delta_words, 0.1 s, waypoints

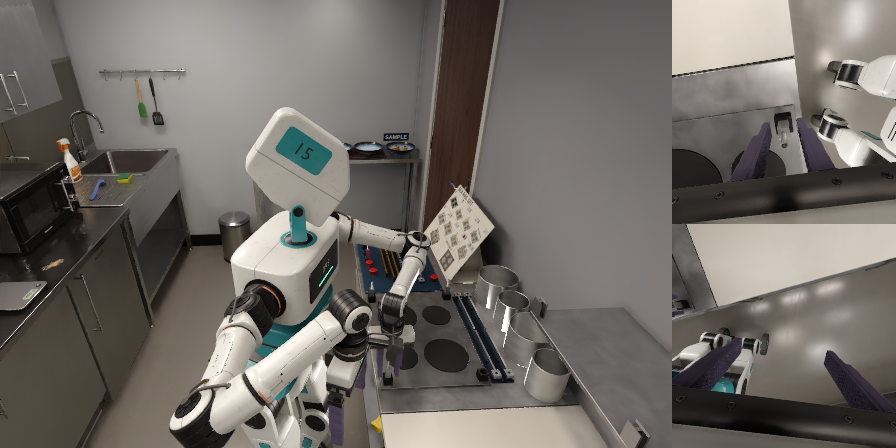R 22 736 565, 0 100 0, -35 0 -94, 128. L 154 996 896, -1 100 -1, -100 -1 -5, 40. Base. Camera 1046, 0 47 88, 100 1 0

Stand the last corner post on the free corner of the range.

R left 1 near 1 L right 0 tipaway 0 B500500500
